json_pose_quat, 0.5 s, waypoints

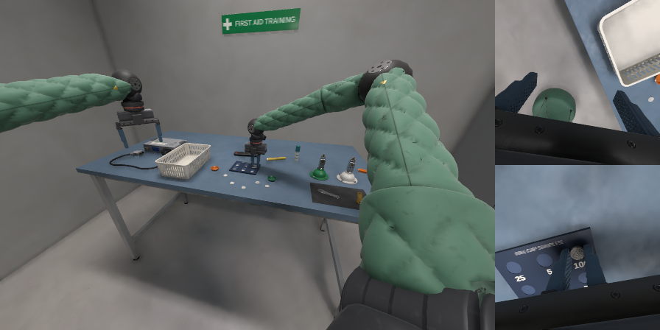R 781 -578 20, 0 0 -100, -82 -57 0, 19. L 894 -91 218, 0 0 -100, 0 -100 0, 110. Camera 138 -59 441, 72 -52 -46, -58 -81 0
{"right": {"position": [0.781, -0.578, 0.020], "rotation": [0.001, 0.887, -0.462, 0.000], "gripper": 0.019}, "left": {"position": [0.894, -0.091, 0.218], "rotation": [0.001, -1.000, 0.000, 0.001], "gripper": 0.110}}

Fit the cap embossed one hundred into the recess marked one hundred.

{"right": {"gripper": 0.034}}
